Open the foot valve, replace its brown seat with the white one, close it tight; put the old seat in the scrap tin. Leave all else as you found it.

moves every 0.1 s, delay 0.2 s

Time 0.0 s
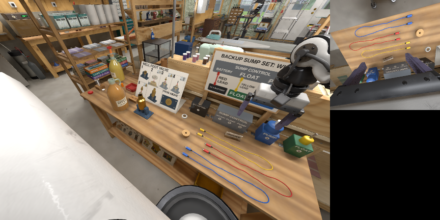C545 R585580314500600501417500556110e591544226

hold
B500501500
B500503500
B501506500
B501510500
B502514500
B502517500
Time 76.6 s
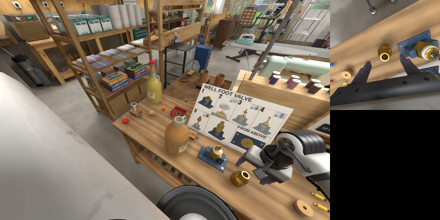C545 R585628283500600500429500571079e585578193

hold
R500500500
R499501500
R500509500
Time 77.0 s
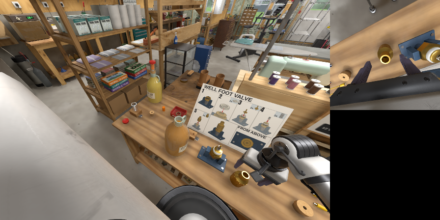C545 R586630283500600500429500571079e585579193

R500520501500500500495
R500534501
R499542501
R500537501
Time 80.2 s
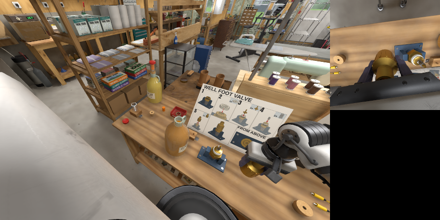C545 R582614287500600500408500540056e589570200

R472488534500482500500e515488542
R473492534500482500500
R475497531500482500500
R482510523500483501500
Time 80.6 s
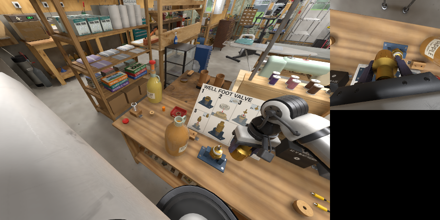C545 R571608301500600500401500514056e595565217

R489523513501485501500
R495530505501489500500
R498529502501492500500
R500524500500495500500
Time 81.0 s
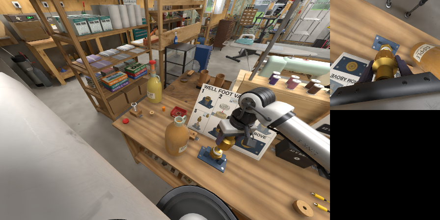C545 R564614309500600500400500491056e598570226

R500517500
R500509500
hold
hold
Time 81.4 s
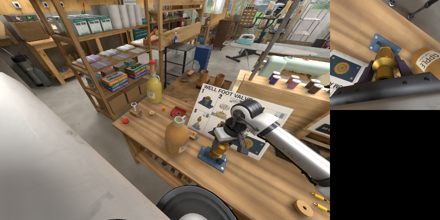C545 R564624310500600500401500485056e598574226

hold
R500503499
R500507499
R500508499
R500507499
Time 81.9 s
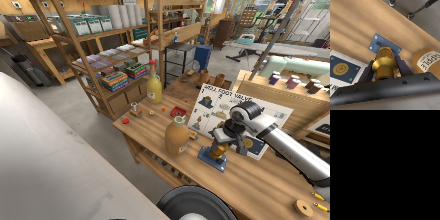C545 R564625309500600500401500485056e598575226

hold
R499501500
hold
hold
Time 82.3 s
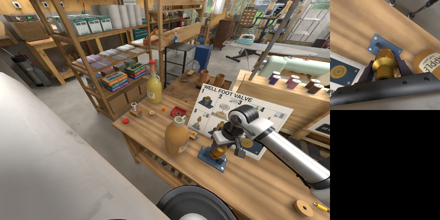C545 R564628309500600500401500485056e598576225

R500501500
R500502500500501500500
R500502500500508500500
R500501499500518500500
R500501499500534500500
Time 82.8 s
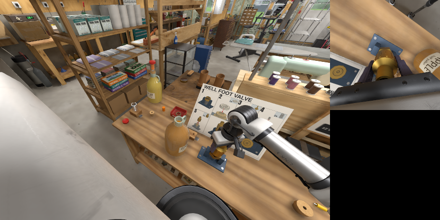C545 R564629309500600500401500487056e599576226

R500501499500548500500
R500501499500555500500
R500501499500557500500
R500501499500557500500
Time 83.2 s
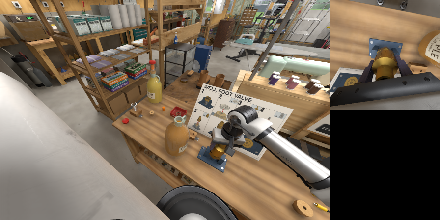C545 R564629309500600500408500540056e598574225

R500501499500557500500
R500501499500557500500
R500501499500557500500
R500501499499557500500
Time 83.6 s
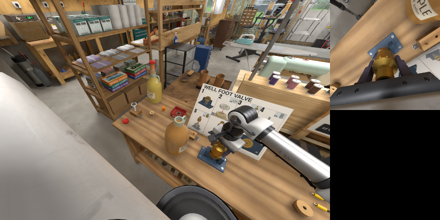C545 R564629309500600500467500594056e598570225

R500501499499557500500e499493500
R500501499499556500500
R500501499499556500500
R500501499499556500500
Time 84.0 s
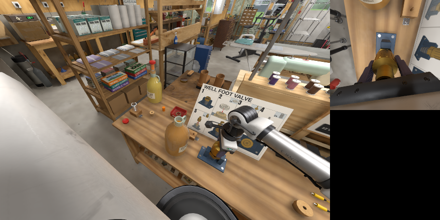C545 R564629309500600501547500588056e597566225

R500501499499557500500
R500500499499557500500
R500500499499556500500
R499500499499556500500e498489502
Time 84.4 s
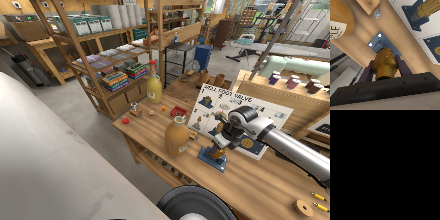C545 R564629309500600501597500525056e596560225

R499500499499556500500
R499500499499556500500
R500500499499557500500
R500500499499557501500e497492502
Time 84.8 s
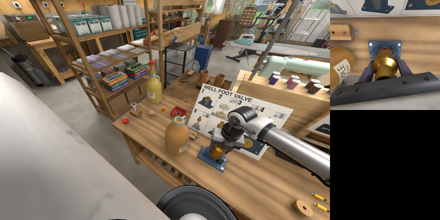C545 R564629309500600501585500447056e595555225

R500500499499556501500e501505500
R499500499499556500500
R499500499499556500500e498493502
R499500499499557500500e500499501
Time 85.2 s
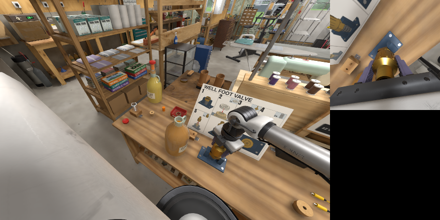C545 R564629309500600500519500402056e594553225

R500500499499555500500e502506500
R500500499499547500500
R500501499499536500512
R499501499499521500500
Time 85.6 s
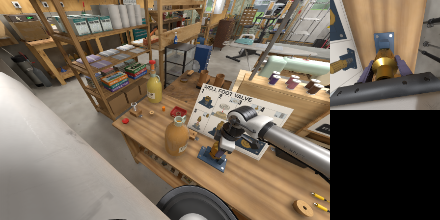C545 R564629309500600501443501418056e594553225

hold
hold
R500500500
hold
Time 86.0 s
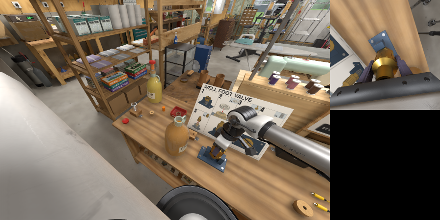C545 R564629309500600500423500436068e593551226

R500500500500498500500
R500500500500487500500
R500500500500473500500
R500500500500459501500e505514498
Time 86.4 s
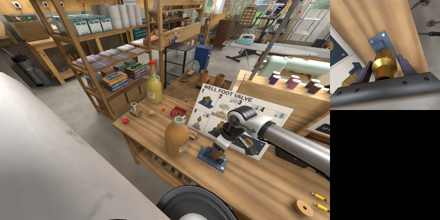C545 R564629309500600500425500433068e594551226

R500500500500449501500
R501500500501445500500
R500500500501445500500
R500500500500445500500
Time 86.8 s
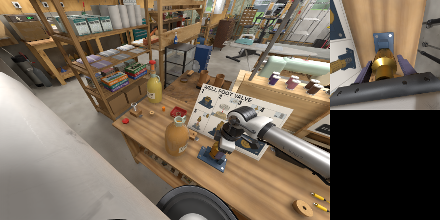C545 R564630309500600500479500402068e595557225

R500500500500445500500e503515501
R500500500500445500500
R500500500500445500500
R500500500500445500500
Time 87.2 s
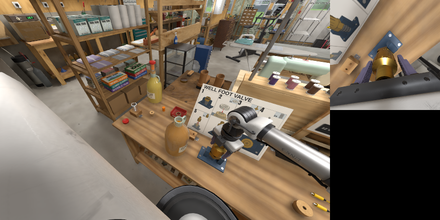C545 R564629309500600500556500417068e597563225

R500500500500445501500
R500500500500445500500
R500500500501445500500
R500500500500445500500
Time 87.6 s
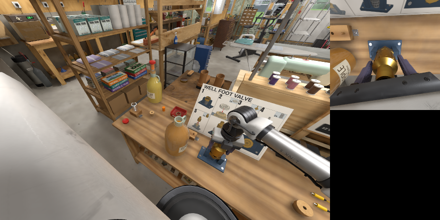C545 R564629309500600500598500482068e597567225

R501500500500445500500
R500500501500445501500e502514501
R500500500500445501500
R500500500500445500500
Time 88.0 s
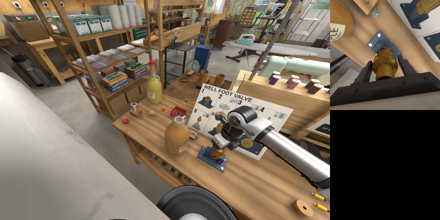C545 R564629309500600500581500559068e598571225

R500500500500445500500
R500500500500445500500
R500500500500446500500
R500500500500453500500
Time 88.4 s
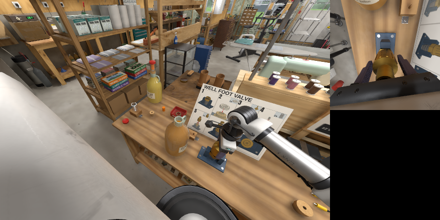C545 R564629309500600500514500599068e598575225

R500500500500464500500
R500500500500480500500
R500500500500493500500
hold
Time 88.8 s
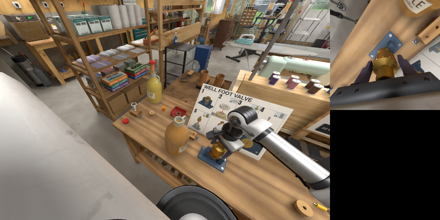C545 R564629309500600500455500589068e598577225

R500500500500500500460
R500500500500500500460
R500500500500500500460
hold
R500500500500500500460
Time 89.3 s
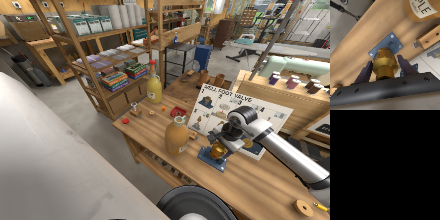C545 R564629309500600500452500588063e598577226

R500500499500500500490
R500500499500500500490
R500500499500500500490
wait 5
R500501499500508500500
R500501499500519500500
R500501499500534500500
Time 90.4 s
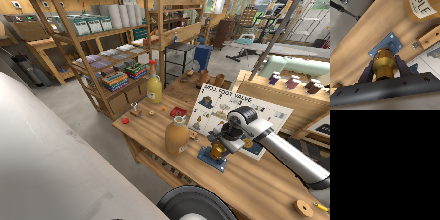C545 R564629309500600500453500588055e598577225

R500501499500545500500e499497501
R500501499500551500500
R500501499500553500500
R500501499500553500500
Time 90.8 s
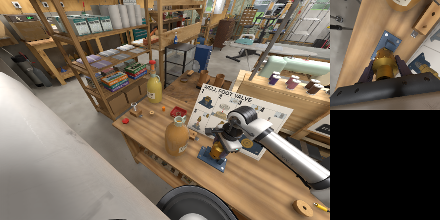C545 R564629309500600500503500600055e598575225

R500501499499553500500
R500501499499553500500
R500501499499554500500
R500501499499553500500e499493501
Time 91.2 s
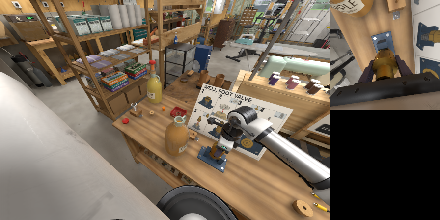C545 R564629309500600500572500570055e598571225

R500501499499553500500
R500501499499553500500
R500501499499553500500
R500501499499553500500
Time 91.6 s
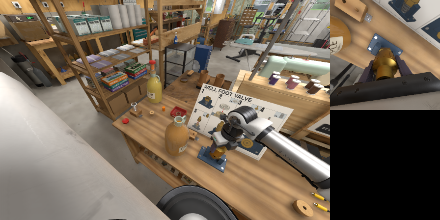C545 R564629310500600501600500500055e597567225

R500501499499553500500e499492500
R500500499499552500500
R499500499499552500500
R499500499499552500500
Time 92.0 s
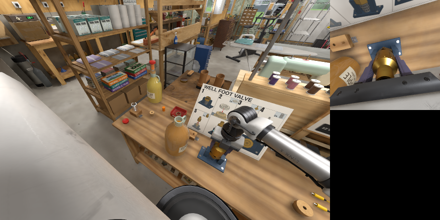C545 R564629309500600501572500430055e597563225

R499500499499553500500
R499500499499553500500e498490501
R499500499499552500500
R499500499499552500500
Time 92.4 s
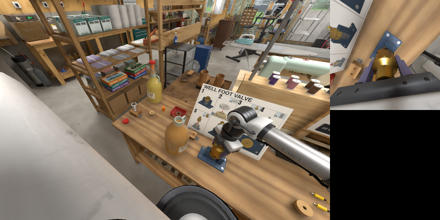C545 R564629309500600501503501400055e596558225

R499500499499550500500
R499500499499540500500
R499501499499526500512
R499501499499513500500
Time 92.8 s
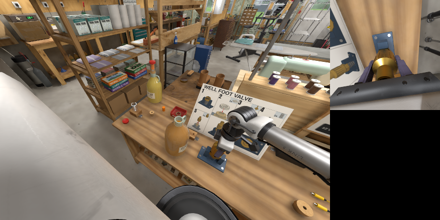C545 R564629309500600500436501423055e594553225

hold
hold
R500500500500500500500
hold
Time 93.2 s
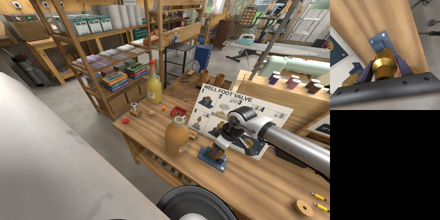C545 R564630309500600500423500436067e594552226

R500500501500497500500
R500500501500486500500
R500500500500473500500
R501500500500459500500e504513498
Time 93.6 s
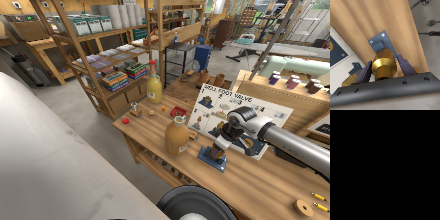C545 R564630309500600500426500433067e594552226

R500500500500450501500
R500500500500446501500
R500500500500445500500
R500500500500445500500
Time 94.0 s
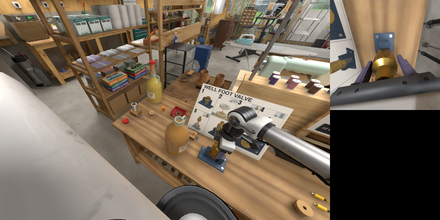C545 R564630309500600500478500402067e596558225

R500500500500445500500
R500500500501445500500e503515498
R500500500501445500500
R500500500500445500500
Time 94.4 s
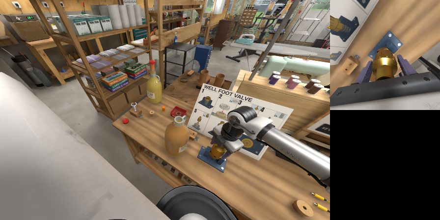C545 R564630309500600500555500417067e597563225

R500500500500445500500
R500500500500445500500
R500500500500445500500
R500500500500444500500e502513500
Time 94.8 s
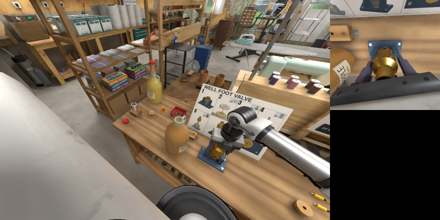C545 R564630309500600500598500482067e597568225

R500500500500444500500
R500500500500445501500
R500500500500445500500
R500500500500445500500
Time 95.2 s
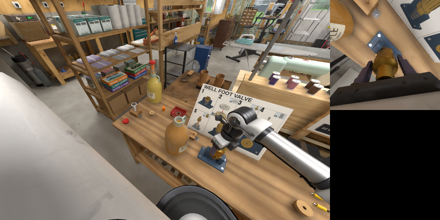C545 R564630309500600500581500559067e598572225

R500500500500445500500
R500500500500445500500
R500500500500447500500
R500500500500454500500
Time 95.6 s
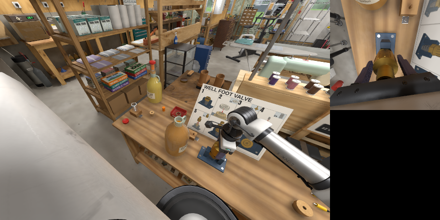C545 R564630309500600500514500599067e598575225

R501500500500464500500e500508502
R500500500500479500500
hold
hold
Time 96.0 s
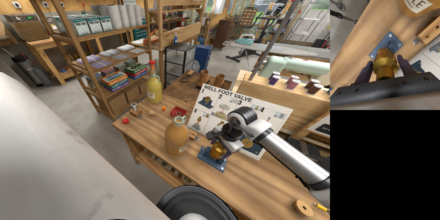C545 R564630309500600500455500589067e599578225

R500500500500500500460
R500500500500500500460
R500500500500500500460
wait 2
R501500500499500500460
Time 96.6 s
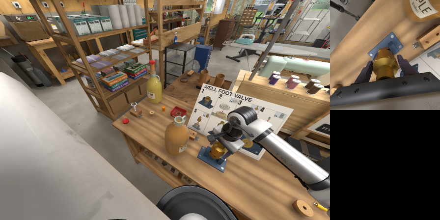C545 R564630309500600500452500588059e599578225

R501500500499500500490
R501500500500500500490
R501500500500500500490
hold
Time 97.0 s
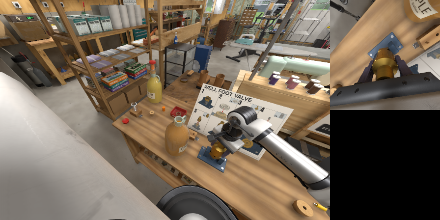C545 R564630309500600500452500588056e599578226

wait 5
R501501500500509500500
R501501500500519500500
R501501500500533500500
R501501500500545500500
R501501499500552500500
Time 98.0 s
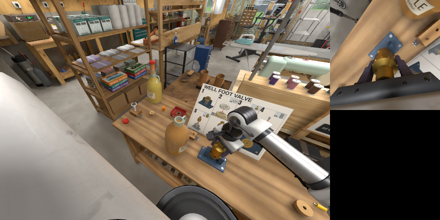C545 R564630309500600500468500595056e599576226

R501501499499553500500
R501501499499553500500
R501501499499554500500e500495499
R501501499499554500500
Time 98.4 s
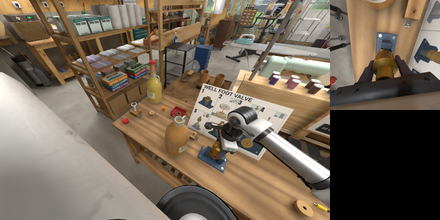C545 R564630309500600501540500592056e598573225

R500501499499553500500
R500501499499553500500
R500500499499553500500
R500500498499553500500
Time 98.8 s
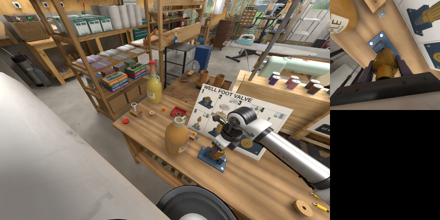C545 R564630310500600501593500538056e598570225

R500500498499553500500
R500500498499553500500e499493499
R500500499499553500500
R499500499499553500500
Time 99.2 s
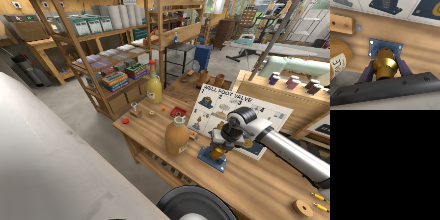C545 R564630310500600501593500463056e597566225

R499500499499553500500
R499500499499553501500
R499500499499553501500
R499500499499553500500
